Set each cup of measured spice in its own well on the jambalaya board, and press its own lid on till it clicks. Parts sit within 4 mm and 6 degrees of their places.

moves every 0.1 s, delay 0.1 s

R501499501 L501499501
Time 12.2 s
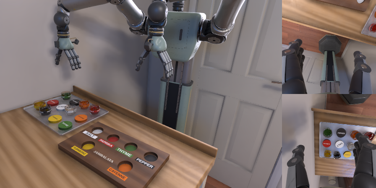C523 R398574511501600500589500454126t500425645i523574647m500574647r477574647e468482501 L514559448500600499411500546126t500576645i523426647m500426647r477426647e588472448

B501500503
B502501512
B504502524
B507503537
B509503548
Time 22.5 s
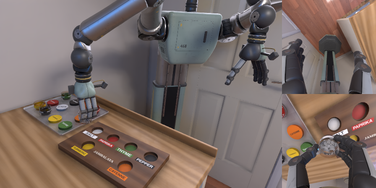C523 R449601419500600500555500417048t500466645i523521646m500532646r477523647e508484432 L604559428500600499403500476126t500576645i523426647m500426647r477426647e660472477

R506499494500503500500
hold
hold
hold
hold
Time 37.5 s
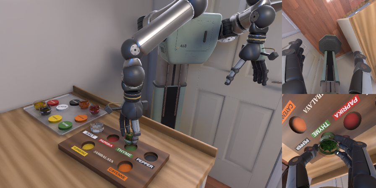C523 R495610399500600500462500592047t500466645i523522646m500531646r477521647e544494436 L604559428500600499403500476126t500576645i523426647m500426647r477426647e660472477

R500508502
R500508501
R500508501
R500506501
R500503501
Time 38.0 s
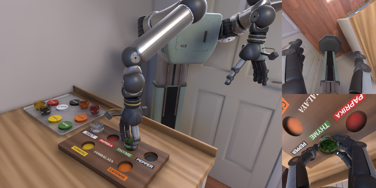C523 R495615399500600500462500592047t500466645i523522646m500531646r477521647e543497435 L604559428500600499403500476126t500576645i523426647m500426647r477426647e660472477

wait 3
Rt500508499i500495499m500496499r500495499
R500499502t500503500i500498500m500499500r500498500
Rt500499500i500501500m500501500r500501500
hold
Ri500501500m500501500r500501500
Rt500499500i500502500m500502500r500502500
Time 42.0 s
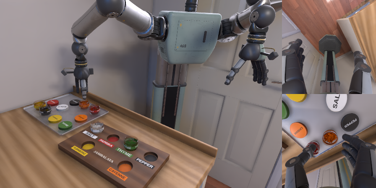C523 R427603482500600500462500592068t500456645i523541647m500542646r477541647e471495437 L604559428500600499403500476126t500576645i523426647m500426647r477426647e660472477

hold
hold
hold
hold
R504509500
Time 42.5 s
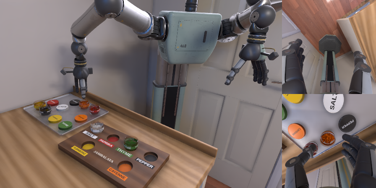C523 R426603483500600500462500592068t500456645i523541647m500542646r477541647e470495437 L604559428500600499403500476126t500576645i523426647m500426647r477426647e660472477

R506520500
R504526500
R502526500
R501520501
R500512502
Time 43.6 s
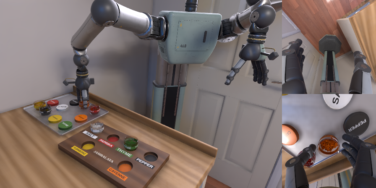C523 R428617482500600500462500592067t500456645i523541647m500542646r477541647e467503437 L604559428500600499403500476126t500576645i523426647m500426647r477426647e660472477

hold
Rt500505500i500495500m500495500r500495500
Rt500505500i500495500m500495500r500495500
Rt500505500i500495500m500495500r500495500
Rt500505500i500495500m500495500r500495500
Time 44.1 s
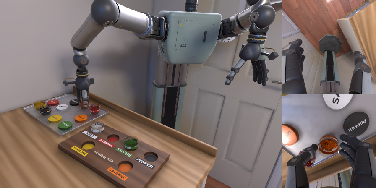C523 R428617482500600500462500592053t500463645i523534647m500534647r477533647e467503437 L604559428500600499403500476126t500576645i523426647m500426647r477426647e660472477

Rt500505500i500495500m500495500r500495500
Rt500505500i500495500m500495500r500495500
Rt500501500i500495500m500499500r500495500
Ri500495500m500501500r500494500
Ri500495500r500495500
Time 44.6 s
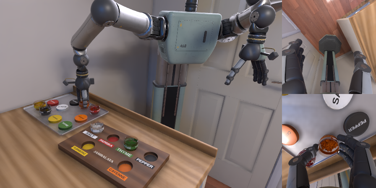C523 R428617482500600500462500592050t500465645i523527647m500533647r477527647e467503437 L604559428500600499403500476126t500576645i523426647m500426647r477426647e660472477

Ri500495500r500495500
Ri500495500r500494500
Ri500498500r500494500
Ri500501500r500494500
Rt500505499i500498499m500498500r500499499
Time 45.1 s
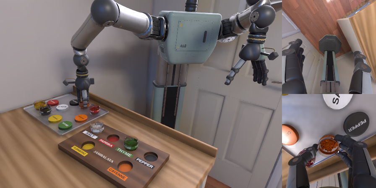C523 R428617482500600500462500592051t500465645i523524647m500534647r477521647e467503437 L604559428500600499403500476126t500576645i523426647m500426647r477426647e660472477

Rt500510498i500496499m500496499r500498499
R501498501500499500500t500514497i500493498m500494499r500496498
R501490501500493500500t500512497
R501480501500487500500m500494499r500493498
R501468501500485500500t500511498
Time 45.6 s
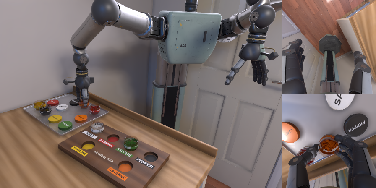C523 R428613482500600500453500588047t500467645i523523646m500532647r477522647e469501437 L604559428500600499403500476126t500576645i523426647m500426647r477426647e660472477

R504460497500484500500
R513465482500484500500
R522477468500484500500e544484489
R527489459500484500500e551487488
R529496455500484500500e551495490
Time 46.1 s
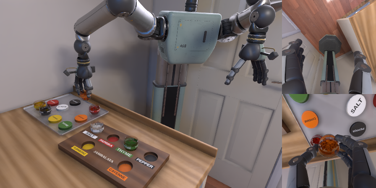C523 R436599470500600500429500570047t500467645i523523646m500532647r477521647e488493431 L604559428500600499403500476126t500576645i523426647m500426647r477426647e660472477

R529500455500484499500e549499492
R529500454500484499500
R529500455499484500500
R530500454499484500500
R530500454499484500500
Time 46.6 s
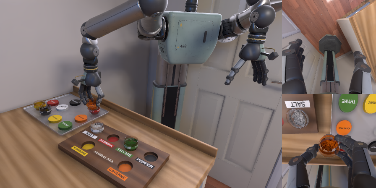C523 R453600442500600500410500543047t500467645i523523646m500532647r477521647e513493429 L604559428500600499403500476126t500576645i523426647m500426647r477426647e660472477

R530499454500484500500
R529499456500484500500e532501505
R529500455499484500500e527499506
R529499454499484500500
R529499455500485500500
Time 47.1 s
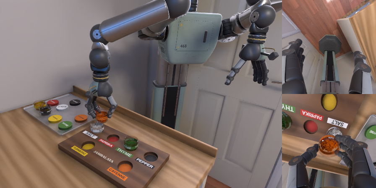C523 R468600416500600501401500514047t500467645i523523646m500532647r477521647e531493431 L604559428500600499403500476126t500576645i523426647m500426647r477426647e660472477

R529499455499485500500
R529500455499484499500
R529500455499484499500e507504501
R528500458500484500500e503504500
R524499463499484500500
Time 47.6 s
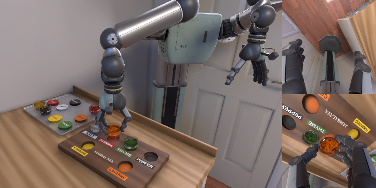C523 R482601394500600501401500487047t500467645i523523646m500532646r477521647e536496432 L604559428500600499403500476126t500576645i523426647m500426647r477426647e660472477

R520499470499484500500
R514499480499484500500
R509499487500485500500
R504498494500491500500
R501498499
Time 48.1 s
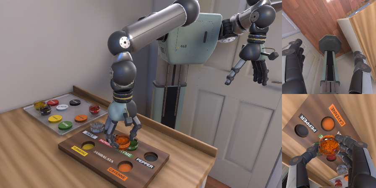C523 R489601383500600501408500462047t500467645i523523646m500532647r477521647e537499431 L604559428500600499403500476126t500576645i523426647m500426647r477426647e660472477

hold
hold
hold
hold
R503501494
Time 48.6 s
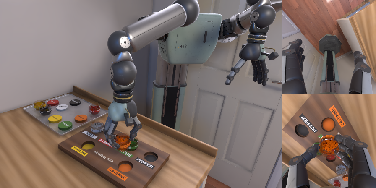C523 R489601383500600501408500462047t500467645i523523646m500532647r477521647e537499431 L604559428500600499403500476126t500576645i523426647m500426647r477426647e660472477

R506503486
R508508481
R508514481499500500500
R506517487
R502517496
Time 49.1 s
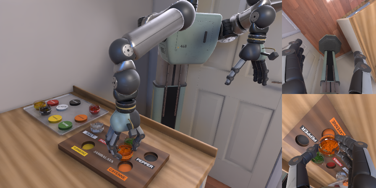C523 R492607374500600500408500462047t500467645i523523646m500532647r477521647e533504429 L604559428500600499403500476126t500576645i523426647m500426647r477426647e660472477

R501513501
R500509502
R500507501
R500508501
R500508502
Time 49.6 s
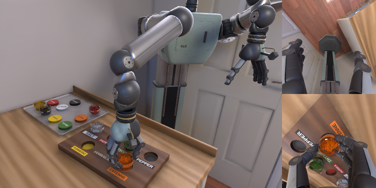C523 R492613374500600500408500462047t500467645i523523646m500532646r477521647e532508428 L604559428500600499403500476126t500576645i523426647m500426647r477426647e660472477

R500506502e495503498
R501502501
hold
hold
hold
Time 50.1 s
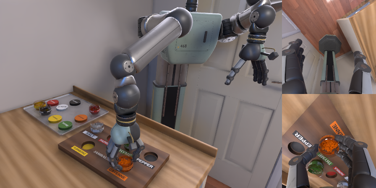C523 R492615374500600500408500462047t500467645i523523646m500532646r477521647e531509428 L604559428500600499403500476126t500576645i523426647m500426647r477426647e660472477

Rt500508498i500495499m500496499r500495498
Rt500503500i500498500m500499500r500498500
Rt500499500i500501500m500501500r500501500
hold
Rt500499500i500501500m500501500r500501500
Rt500499500i500501500m500501500r500501500
R500499502t500497500i500503500m500503500r500503500
R500498502t500493500i500510500m500507500r500510500
R500497501t500490500i500516500m500510500r500516500
R500495501t500491500i500514500m500509500r500517500
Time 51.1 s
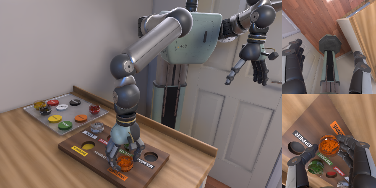C523 R492615374500600500408500462061t500460645i523532647m500539646r477530647e531508428 L604559428500600499403500476126t500576645i523426647m500426647r477426647e660472477

R500492501t500495500m500505500r500511500
R501488502t500499500m500501500
R501483502m500499500
R499478503m500498500
R493475507
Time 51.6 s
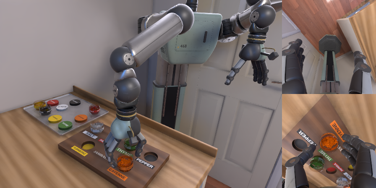C523 R492608374500600500408500462069t500456645i523541647m500543646r477541647e532504429 L604559428500600499403500476126t500576645i523426647m500426647r477426647e660472477

R485477514
R474484523
R463491531
R458496535e486496497
R457499536
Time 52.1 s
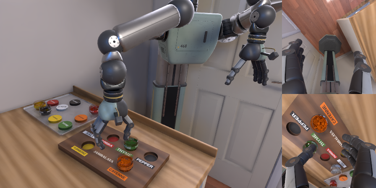C523 R476600387500600499408500462068t500456645i523541647m500542646r477541647e530499429 L604559428500600499403500476126t500576645i523426647m500426647r477426647e660472477

R458500535
R458500536
R458500536
R459501536e472504495
R459501535e470504496
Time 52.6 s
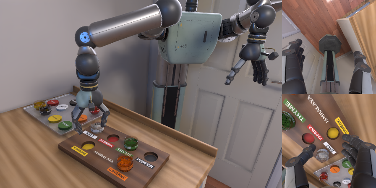C523 R454601405500600499408500462068t500456645i523541647m500542646r477541647e518501427 L604559428500600499403500476126t500576645i523426647m500426647r477426647e660472477

R458500535e468504497
R459500536e464497500
R458500536e460492503
R459500536e460497504
R459499536e462504504
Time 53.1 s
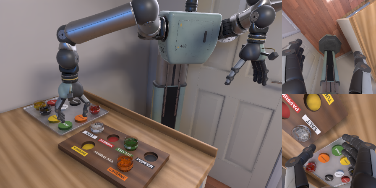C523 R428602426500600499408500462068t500456645i523541647m500542646r477541647e497499428 L604559428500600499403500476126t500576645i523426647m500426647r477426647e660472477

R459500535e461506506
R458500535e460507508
R459500536e459506511
R459500536e458506514
R459500536e459507516
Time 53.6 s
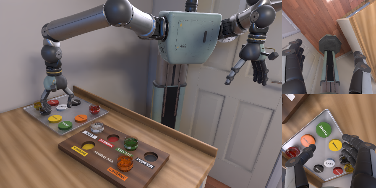C523 R408602443501600500408500462068t500456645i523541647m500542646r477541647e474502433 L604559428500600499403500476126t500576645i523426647m500426647r477426647e660472477

R459500535e460507519
R459500535e460507522
R459500535e460505526
R459500536e460497532
R461500534e462498534
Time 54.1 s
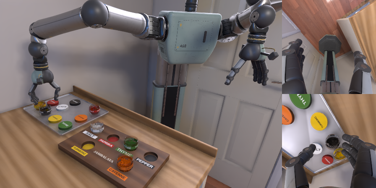C523 R385603462501600500408500462068t500456645i523541647m500542646r477541647e452504448 L604559428500600499403500476126t500576645i523426647m500426647r477426647e660472477

R466499530e469503530
R473500524501500501500e476505525
R481500517e484505518
R488499511e489506512
R495498506e494502507
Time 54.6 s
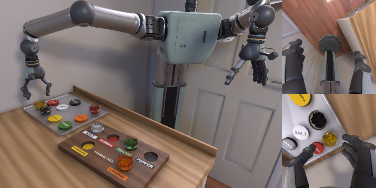C523 R372603473500600500408500462068t500456645i523541647m500542646r477541647e440506460 L604559428500600499403500476126t500576645i523426647m500426647r477426647e660472477

R499498503e497501503
hold
hold
hold
hold
hold
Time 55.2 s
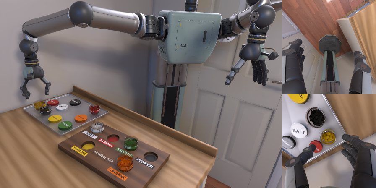C523 R371603474500600500408500462068t500456645i523541647m500542646r477541647e439506461 L604559428500600499403500476126t500576645i523426647m500426647r477426647e660472477

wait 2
R502509502
R502520502
R501526502
R501525501
R501519501
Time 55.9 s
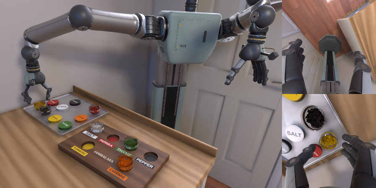C523 R371614474500600500408500462068t500456645i523541647m500542646r477541647e438511461 L604559428500600499403500476126t500576645i523426647m500426647r477426647e660472477

R502511501
R502504502
hold
R501499501
hold
Rt500502500i500498500m500498500r500498500
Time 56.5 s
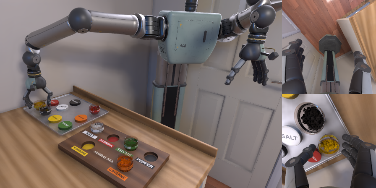C523 R372617474500600500408500462068t500456645i523541647m500542646r477541647e438512462 L604559428500600499403500476126t500576645i523426647m500426647r477426647e660472477

Rt500505500i500495500m500495500r500495500
hold
Rt500505500i500495500m500495500r500495500
Rt500505500i500495500m500495500r500495500
Rt500505500i500495500m500495500r500495500
Rt500505500i500495500m500495500r500495500
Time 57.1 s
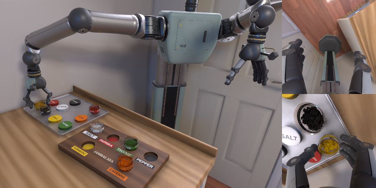C523 R372617474500600500408500462054t500463645i523534647m500535647r477534647e438512462 L604559428500600499403500476126t500576645i523426647m500426647r477426647e660472477

Rt500505500i500495500m500495500r500494500
Rt500505500i500495500m500495500r500494500
Rt500501500i500495500m500499500r500494500
Ri500495500m500501500r500494500
Ri500495500r500494500
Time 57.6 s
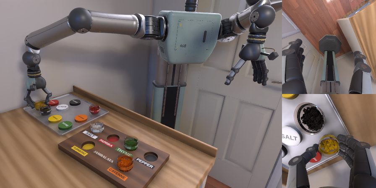C523 R372617474500600500408500462049t500465645i523528647m500533647r477527647e438512462 L604559428500600499403500476126t500576645i523426647m500426647r477426647e660472477

Ri500495500r500494500
Ri500495500r500494500
Ri500495500r500498500
Rt500504499i500499500m500498500r500498499
Rt500509498i500498499m500496499r500497498
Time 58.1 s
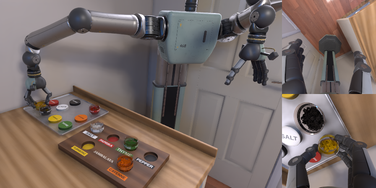C523 R372617474500600500408500462051t500464645i523523647m500533647r477521647e438512462 L604559428500600499403500476126t500576645i523426647m500426647r477426647e660472477

Rt500513497i500496498m500494499r500495498
R501498501i500495498r500494498
R501490501i500494498m500494499r500493498
R501479501499499500500t500511498
R502468501
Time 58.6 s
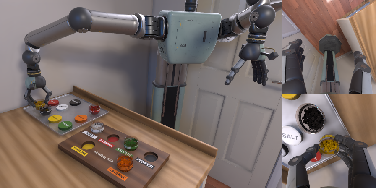C523 R372611474500600500408500461047t500467645i523523646m500532646r477521647e438511461 L604559428500600499403500476126t500576645i523426647m500426647r477426647e660472477

R505461498500499500500
R517466487
R530476476500499500500e528482473
R538488469
R541495468500499499500
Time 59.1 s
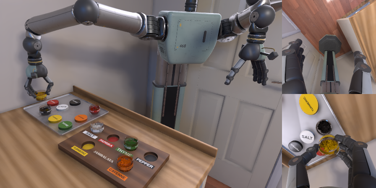C523 R383599464499600500408499460047t500467645i523523646m500532646r477521647e451502449 L604559428500600499403500476126t500576645i523426647m500426647r477426647e660472477

R542499468500499499500
R542501467500499500500
R541500467500499500500
R542500467
R543500467500499499500e540494483
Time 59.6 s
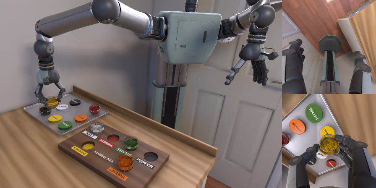C523 R405600445500600500409500458047t500467645i523523646m500532646r477521647e472500435 L604559428500600499403500476126t500576645i523426647m500426647r477426647e660472477

R542499467e540493486
R542499467500499500500e541494488
R541500467500499500500
R541500467
R542499467499499499500
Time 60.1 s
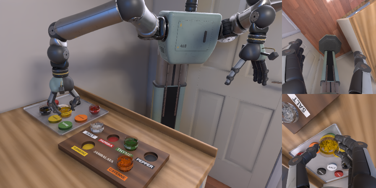C523 R427600427500600500410500457047t500467645i523523646m500532646r477521647e494497429 L604559428500600499403500476126t500576645i523426647m500426647r477426647e660472477

R542499467499498499500
R540499468
R535500473500499500500e527497500
R527499479e520496501
R520499484
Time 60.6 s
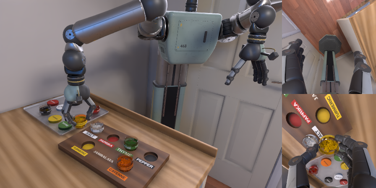C523 R446601410500600500411500455047t500467645i523523646m500532646r477521647e510495428 L604559428500600499403500476126t500576645i523426647m500426647r477426647e660472477

R514499490500499500500
R508499496
hold
hold
hold
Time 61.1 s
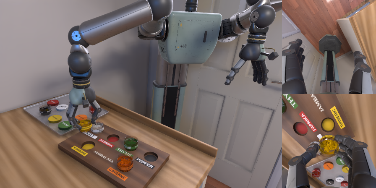C523 R450601407500600500411500454047t500467645i523523646m500532646r477521647e513495428 L604559428500600499403500476126t500576645i523426647m500426647r477426647e660472477

hold
R504500495
R508502487
R511508482
R512513482
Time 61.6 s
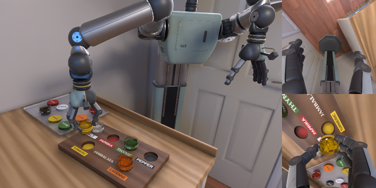C523 R453603402500600500411500454047t500467645i523523646m500532646r477521647e514497427 L604559428500600499403500476126t500576645i523426647m500426647r477426647e660472477

R508517488499500500500
R504517496
R501513501
R501508501
R501507501
